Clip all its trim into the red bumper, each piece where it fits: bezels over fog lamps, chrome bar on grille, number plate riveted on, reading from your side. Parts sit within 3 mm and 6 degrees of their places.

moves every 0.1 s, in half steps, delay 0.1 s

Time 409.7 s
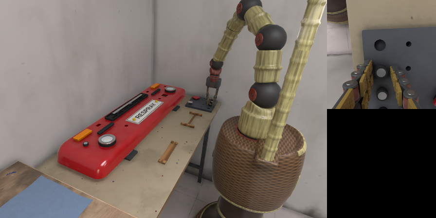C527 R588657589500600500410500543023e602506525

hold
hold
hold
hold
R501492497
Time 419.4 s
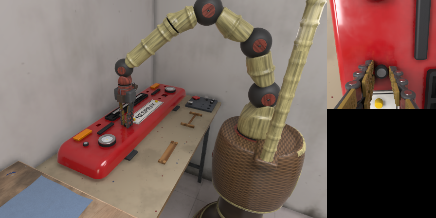C527 R459638481498600500409499542029e545507471

hold
R503494501
R505476504
R512456511
R536458531500502500500
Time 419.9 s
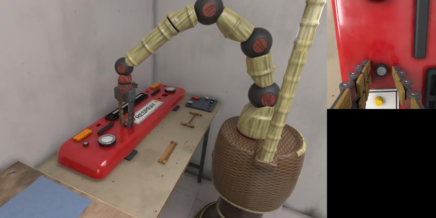C527 R460634482498600500409498542037e547505471

R562476552500504500500
R579492567500508500500
R586496572502514499500
R587498574502516499500
R587500574502514499500
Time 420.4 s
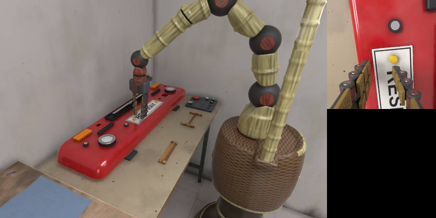C527 R477631497498600501413498549037e558499476

R587502574501514497500
R587502574501516497500
R587504574502516499500
R587504574502516499500
R587504574502516499500
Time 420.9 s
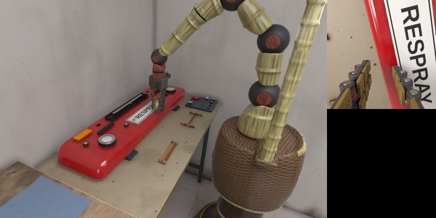C527 R502633519498600501421498562037e573494484

R587504574501514497500
R587504574502514499500
R587506574502516499500
R587506574502516499500
R584508574501516497500
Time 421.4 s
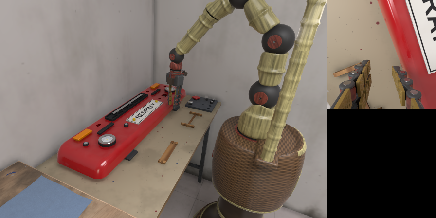C527 R522635536499600500430499571037e580492489

R584512574501516497500
R586514572502514499500
R587514574502514499500
R586512572502516499500
R586514572501516497500
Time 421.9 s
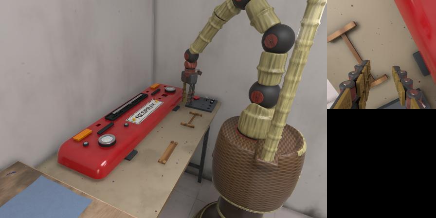C527 R544639556499600500440499580037e587493497

R586514572502516496500
R584514574503516498500
R584512574502514499500
R584512574502514499500
R584512574503516498500
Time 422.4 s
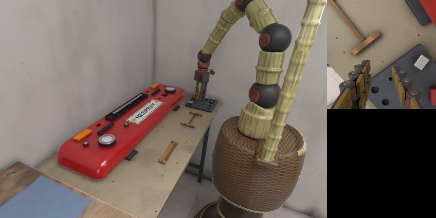C527 R569643577499600500453500588037e596497511

R584512571503516498500
R583512572501514497500
R578514568501512497500
R570518561502510499500
R551522543503506498500
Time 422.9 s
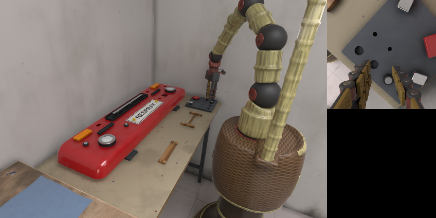C527 R588647594499600499463500593037e602502522

R530524526
R512516511
hold
hold
R501496497
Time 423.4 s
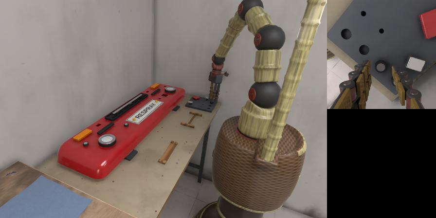C527 R594652599500600500465500594037e604507528

hold
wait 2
R499496496
hold
hold
R501498497
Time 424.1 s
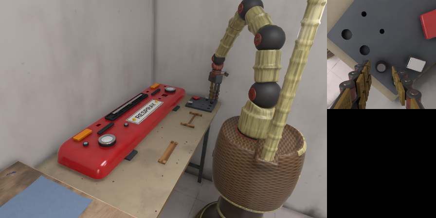C527 R594652599500600501465500594037e604506527

hold
R501502497
R501512497
R501520497500502500500
R499520498
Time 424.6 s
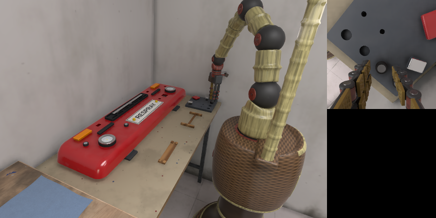C527 R593653599500600501465500594037e604507528

R501514497
hold
hold
hold
hold
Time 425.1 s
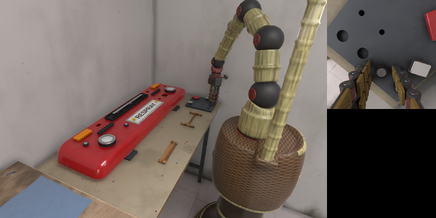C527 R593657599501600500466500594037e604509530

R500498500500500500462
hold
R501496497
hold
hold
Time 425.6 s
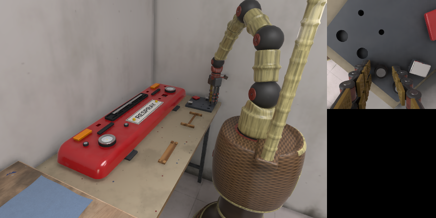C527 R593657599501600500466500594037e604509530

hold
hold
hold
hold
hold
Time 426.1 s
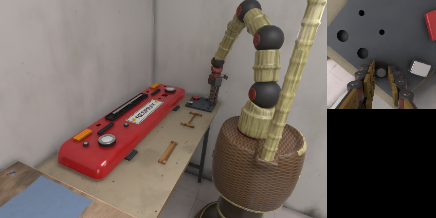C527 R593657599501600500466500594022e604509530

hold
hold
R501488497
R498470497
R483452492501496502500
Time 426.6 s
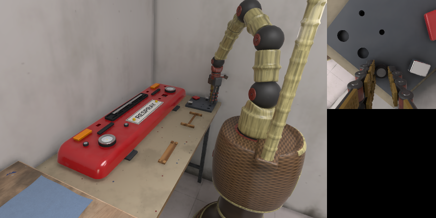C527 R593656599501600500466500594021e604509530

R454446483500488500500
R430448475500480500500
R411458469498478501500
R405464468498476501500
R404468466498476501500
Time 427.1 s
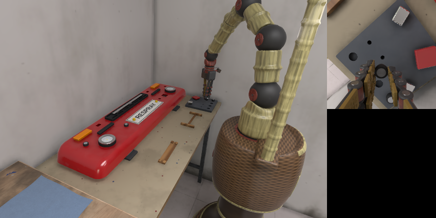C527 R574643593501600501451500587021e596502520

R404466466499476503500
R404466466499476503500
R404464466498476501500
R403466467498478501500
R401468465499478503500
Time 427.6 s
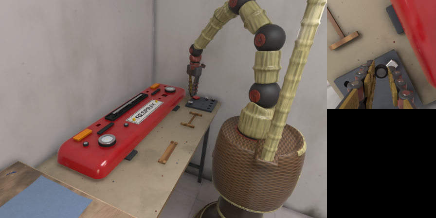C527 R551636585501600500435500576021e589499514

R401472465499476503500
R401474465501476502500
R401482465500476500500
R400488464498476501500
R399488465499476503500
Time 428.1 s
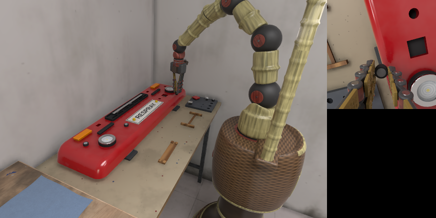C527 R522630575501600500419501558021e576500509

R404492466499476503500
R411496469499476503500
R429504474499480503500
R452514482
R476516490501496502500
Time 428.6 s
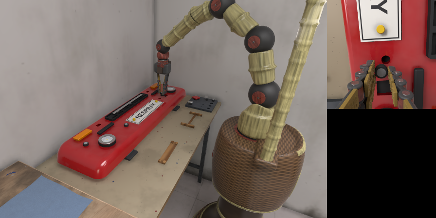C527 R502631568500600500410500543021e567503508

R492508496
hold
R503496498
hold
R502498499
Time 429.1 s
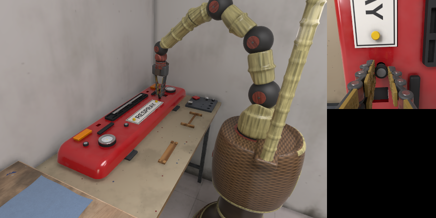C527 R499633567500600501409499542021e564505508

hold
R502500499
R501502497499500498500
R501506497
R502506499
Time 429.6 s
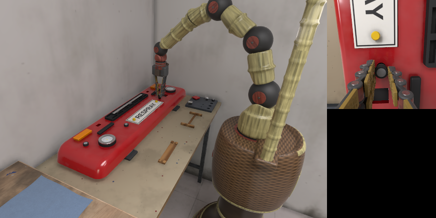C527 R499634567500600500409500542021e564505509

R503508498
R503508498
R502508499
R501510497
R501510497
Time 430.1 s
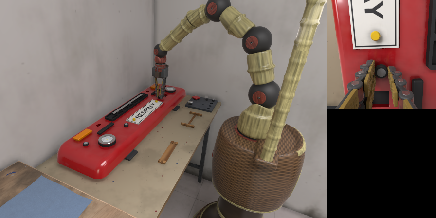C527 R499636568501600500409501542021e563507510

R501508497
R501508497
R501512497
R501516497
R501522497
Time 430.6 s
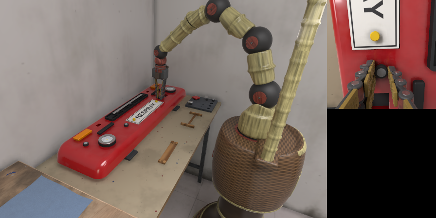C527 R499638568500600500409500542021e562508510

R501526497
R501532497
R501536497
R500498500
hold
